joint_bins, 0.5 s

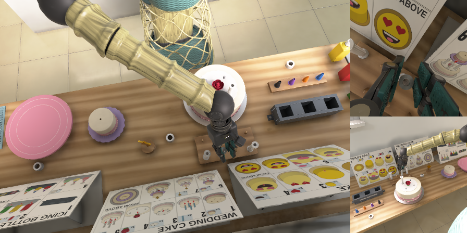R joints 116 22 52 86 -84 -48 50, 935 -51 107, 43 8 -90, 20 -98 1, 27. Torso joints 545. Base. Camera 1046 -216 915, -33 3 -94, 25 97 -6

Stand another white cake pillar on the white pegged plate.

133 128 129 128 133 125 125 0 128 128 128 128
